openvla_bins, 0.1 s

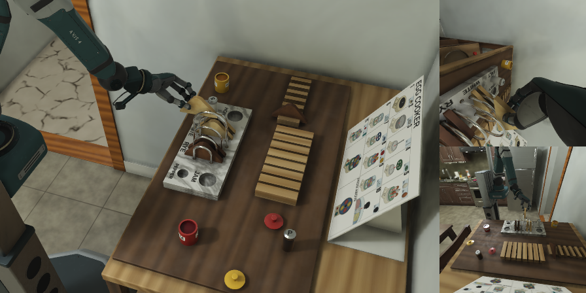R -89 -124 1338, 76 60 25, 32 -67 67, 9, tips 15 35 124, 21 59 126, 4 59 126. Base. Camera 1066, 0 -68 -73

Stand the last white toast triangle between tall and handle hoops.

128 135 135 128 128 128 0 128 128 128 128 128 128 128 128 128 128 128 128
